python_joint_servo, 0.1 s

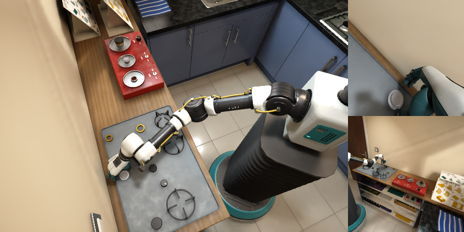R joints 12 60 67 48 -54 16, 426 -702 978, 0 0 -100, 84 -54 0, 56, tips 15 11 125, 24 82 125, 7 82 125, -10 40 66, -21 39 60. Torso joints 442. Base. Camera 555 -376 1975, -45 -19 -87, -39 92 0
arm.servo_j([0.210, 1.053, 1.169, 0.846, -0.943, 0.280])
arm.gripper.move(0.056)
arm.move_thumb(0.015, 0.011, 0.125)
arm.move_index(0.024, 0.082, 0.125)
arm.move_middle(0.007, 0.082, 0.125)
arm.move_ring(-0.010, 0.040, 0.066)
arm.move_little(-0.021, 0.039, 0.060)
torso.move(0.442)
base.move(0.000, 0.000, 0.000)

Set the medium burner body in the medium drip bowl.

arm.servo_j([0.227, 1.030, 1.138, 0.845, -0.929, 0.238])
arm.move_thumb(0.015, 0.012, 0.125)
arm.move_index(0.024, 0.081, 0.125)
arm.move_middle(0.006, 0.082, 0.125)
arm.move_ring(-0.010, 0.040, 0.065)
